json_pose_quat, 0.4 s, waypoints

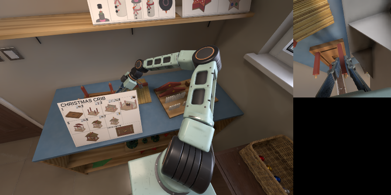R 553 193 137, -1 68 -73, -100 3 5, 17. Base. Head -14 51. Camera -6 117 766, 61 -15 -78, -24 -97 0
{"arm": {"position": [0.553, 0.193, 0.137], "rotation": [0.245, -0.640, 0.676, 0.270], "gripper": 0.017}, "base": [0.000, 0.000, 0.000], "head": [-0.244, 0.894]}

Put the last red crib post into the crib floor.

{"arm": {"position": [0.552, 0.224, 0.127], "rotation": [0.280, -0.628, 0.677, 0.261], "gripper": 0.000}, "head": [-0.243, 0.891]}
